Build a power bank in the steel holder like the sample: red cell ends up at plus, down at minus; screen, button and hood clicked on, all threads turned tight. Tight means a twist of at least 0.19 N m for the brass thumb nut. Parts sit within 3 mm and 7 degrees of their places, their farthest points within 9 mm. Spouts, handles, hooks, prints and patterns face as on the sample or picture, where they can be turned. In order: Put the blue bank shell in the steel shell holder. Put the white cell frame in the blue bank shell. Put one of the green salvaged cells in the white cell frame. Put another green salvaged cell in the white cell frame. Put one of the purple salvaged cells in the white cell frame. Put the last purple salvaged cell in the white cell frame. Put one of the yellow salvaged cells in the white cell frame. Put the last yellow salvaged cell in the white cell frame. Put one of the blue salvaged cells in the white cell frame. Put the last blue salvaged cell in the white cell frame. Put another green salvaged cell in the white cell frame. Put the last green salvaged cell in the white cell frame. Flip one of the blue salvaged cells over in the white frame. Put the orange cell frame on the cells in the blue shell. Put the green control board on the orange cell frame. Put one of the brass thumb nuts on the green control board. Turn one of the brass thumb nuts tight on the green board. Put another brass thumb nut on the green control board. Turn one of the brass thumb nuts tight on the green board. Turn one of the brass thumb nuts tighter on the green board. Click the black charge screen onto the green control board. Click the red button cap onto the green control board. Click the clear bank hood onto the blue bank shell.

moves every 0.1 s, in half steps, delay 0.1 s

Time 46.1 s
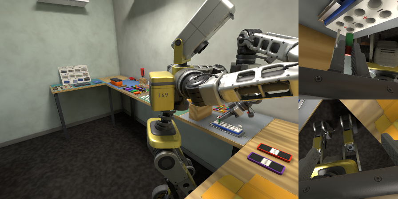C519 R594548396500600500507500400110e597513327 L610608460435571528460500408012e614540502

hold
hold
L500500503
hold
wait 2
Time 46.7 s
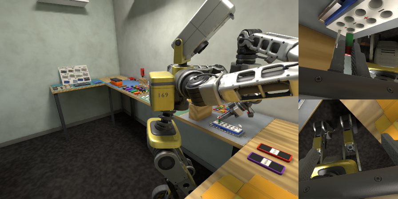C519 R594548396500600500507500400110e597513327 L610608460435571528460500408012e614540503

L500506500
L500512500
L500514500
L501510499
hold
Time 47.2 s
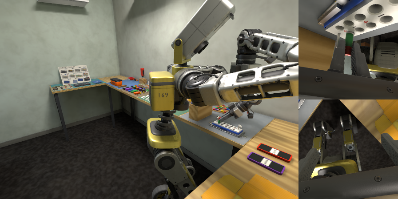C519 R594548396500600500507500400110e597513327 L610610460435571528460500408012e614541502

L500502500
hold
hold
L500504500
L500510500
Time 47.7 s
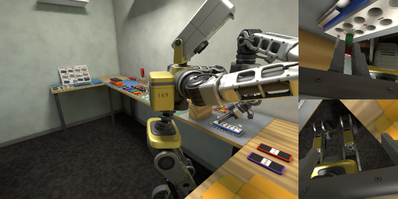C519 R594548396500600500507500400110e597513327 L611610460435571528460500408012e614542502

L500512500
L500510500500500500510
L500506500500500500504
hold
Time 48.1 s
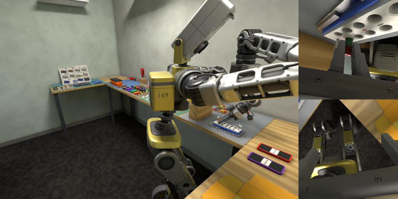C519 R594548396500600500507500400110e597513327 L611613460435571528460500408014e614543501

hold
L500498500
L500480500
L501462504
L513454530500504500500
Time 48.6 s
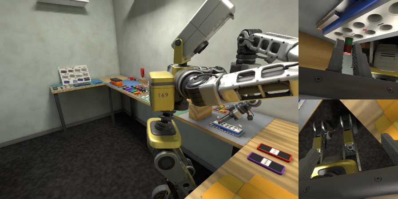C519 R594548396500600500507500400110e597513327 L611611460435571528460500408016e614542502

L524458561500510500508
L533480585500514500500
L539502599501518501500
L542510605501518501500
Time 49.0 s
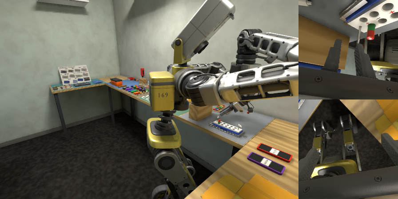C519 R594548396500600500507500400110e597513327 L615603472437571532454500411024e613536509

L542510605500518500500
L542512605501518499500
L542512605501518499500
L542512605500518500500
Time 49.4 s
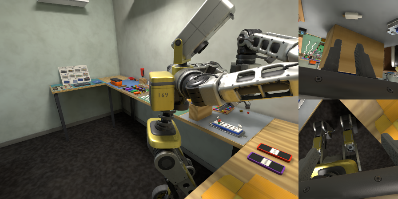C519 R594548396500600500507500400110e597513327 L625606495442571540443500418024e610536518

L542512605500520500500
L542512605500520500500e490500518
L541514598500518500500e496498510
L529520569501512499500e497506503
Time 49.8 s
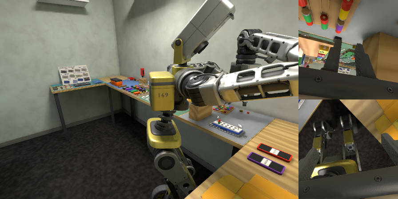C519 R594548396500600500507500400110e597513327 L634608518448571548432499427024e607536523

L517524537501508499500
L507518513
L503506503
hold
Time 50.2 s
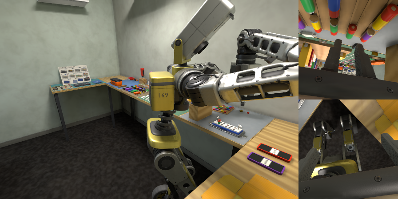C519 R594548396500600500507500400110e597513327 L639612528451571551427500431024e607538523

hold
hold
L499514499
L497528497500498500500
L499530499
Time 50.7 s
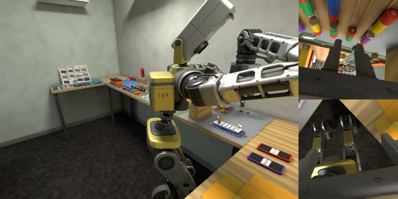C519 R594548396500600500507500400110e597513327 L639615528451571552427500431024e607539523

L500524500
L499514499
hold
hold
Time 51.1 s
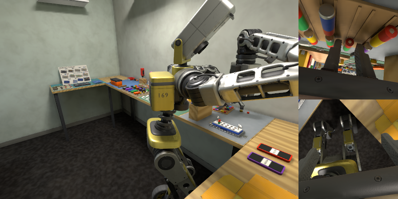C519 R594548396500600500507500400110e597513327 L639619528451571551428500431024e608542521

L500500500500500500476
hold
hold
hold
L500498500
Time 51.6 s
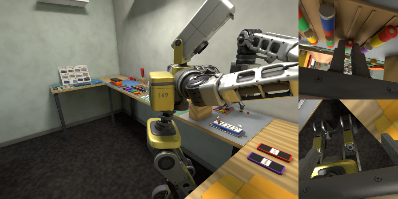C519 R594548396500600500507500400110e597513327 L639619528451571551428500431012e608542521

L500482500
L500466497497502500500
L496462484486510500500
L492468472476518501500
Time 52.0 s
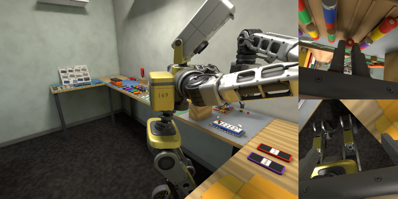C519 R594548396500600500507500400110e597513327 L639615527452571551427500431012e607540523

L490482465472520503500
L489494463470522504500
L489498463470522504500
L487498462470522501500
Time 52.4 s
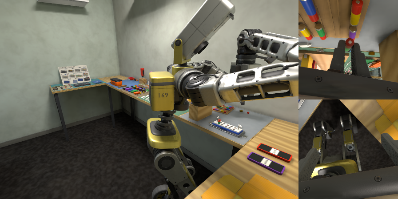C519 R594548396500600500507500400110e597513327 L637611520457580543418486445012e604535529

L487500462470522501500
L489500463472522503500
L489498463472520503500
L487498462469520503500
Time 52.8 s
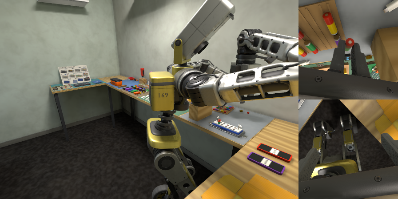C519 R594548396500600500507500400110e597513327 L634611512462587531410474464012e601533533

L487498462469522503500
L487498462470522501500
L487498462472522503500
L486498460470522504500
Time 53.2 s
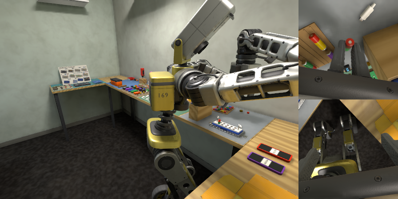C519 R594548396500600500507500400110e597513327 L631610504465592517407467486012e598534537

L487498462470522501500
L487496462470522501500
L486496460472522503500
L485496462470522504500
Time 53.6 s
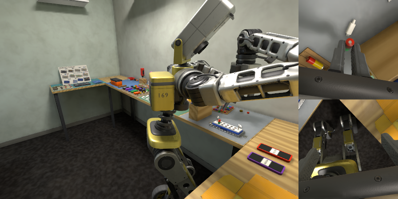C519 R594548396500600500507500400110e597513327 L628609495464593502407464511012e596536539

L487496462469522503500
L487496462470520501500
L485496462472520503500e499506501
L485494462470522501500
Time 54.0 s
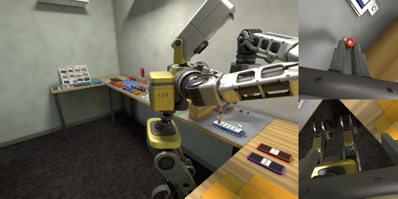C519 R594548396500600500507500400110e597513327 L625609487461591487412467534012e595539541

L485494462470522501500
L485494462470522504500
L486494463472522503500
L485494465470522501500
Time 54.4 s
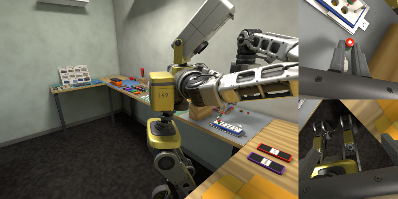C519 R594548396500600500507500400110e597513327 L621607478456586474420475554012e595541540

L483494463470522501500
L483494463472522503500
L486494463472522503500
L486496466472520503500
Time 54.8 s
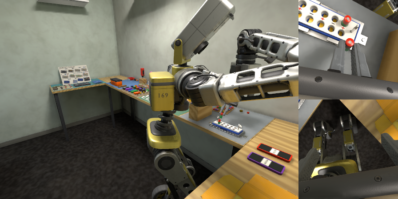C519 R594548396500600500507500400110e597513327 L618606470449578464431488571012e595545539

L489508474479514501500
L493516484487510501500
L497512492
hold
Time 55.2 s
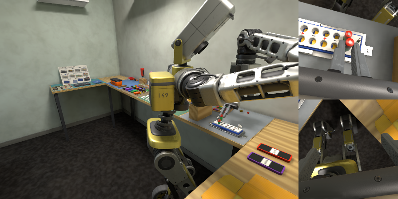C519 R594548396500600500507500400110e597513327 L615607464443571458440500580012e597550537

hold
hold
L501506501
L501514501
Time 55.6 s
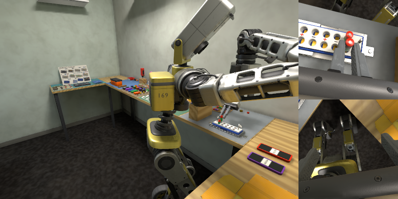C519 R594548396500600500507500400110e597513327 L615608464443571458440500580012e597550536

L500514500
L500510500
L500506500
hold
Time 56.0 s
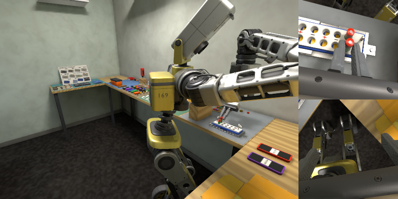C519 R594548396500600500507500400110e597513327 L615610464443571458440500580012e597552536

hold
hold
L500506500
L500510500
L500512500
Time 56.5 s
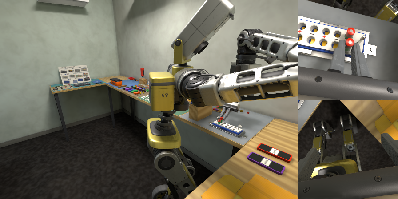C519 R594548396500600500507500400110e597513327 L615611464443571458440500580012e597552536

L500510500499500499510
L500506500499500499504
L500500500
L500484500
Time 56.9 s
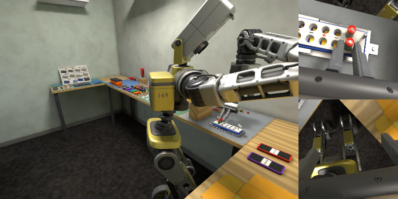C519 R594548396500600500507500400110e597513327 L615613464443571458440500580016e597553536

L501464501503498500500e501474507
L508452511506490500500
L517454523510482499508
L522474531514474500500
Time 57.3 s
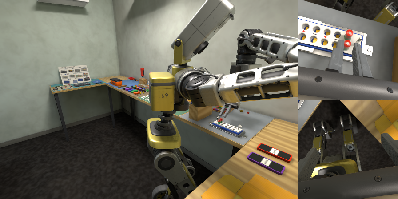C519 R594548396500600500507500400110e597513327 L616605466446572457436498577019e596549537

L525496534517470500500
L530506536518468499500
L529508538518468499500
L527508538517468497500
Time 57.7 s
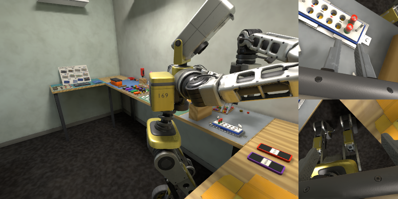C519 R594548396500600500507500400110e597513327 L622604473457578456420490560024e593545542

L527506538517468497500
L524506538517468500500
L521508538517468500500
L518508541518468499500
